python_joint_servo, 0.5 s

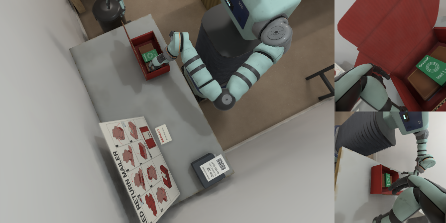R joints 70 46 -10 62 149 -145 -50, 602 -268 964, 33 23 -92, -59 81 -1, 63, tips 13 2 104, 18 77 105, 3 77 105. L joints 79 43 -59 113 81 -113 115, 529 53 899, 0 -1 -100, -100 4 0, 45, tips 13 1 103, 13 -78 102, 5 -36 62. Torso joints 177. Base. Camera 660 413 1772, -8 -16 -98, -90 44 0
right.servo_j([1.221, 0.795, -0.168, 1.078, 2.607, -2.527, -0.871])
right.gripper.move(0.063)
right.move_thumb(0.013, 0.002, 0.104)
right.move_index(0.018, 0.077, 0.105)
right.move_middle(0.003, 0.077, 0.105)
left.servo_j([1.386, 0.746, -1.025, 1.977, 1.407, -1.967, 2.002])
left.gripper.move(0.045)
left.move_thumb(0.013, 0.001, 0.103)
left.move_index(0.013, -0.078, 0.102)
left.move_middle(0.005, -0.036, 0.062)
torso.move(0.177)
base.move(0.000, 0.000, 0.000)

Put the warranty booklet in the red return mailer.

right.servo_j([1.221, 0.795, -0.168, 1.077, 2.607, -2.527, -0.872])
right.gripper.move(0.062)
right.move_middle(0.003, 0.076, 0.105)
left.servo_j([1.195, 1.040, -0.861, 1.901, 1.344, -1.625, 1.510])
left.gripper.move(0.038)
left.move_thumb(0.013, -0.003, 0.102)
left.move_index(0.013, -0.075, 0.102)
left.move_middle(0.005, -0.037, 0.062)
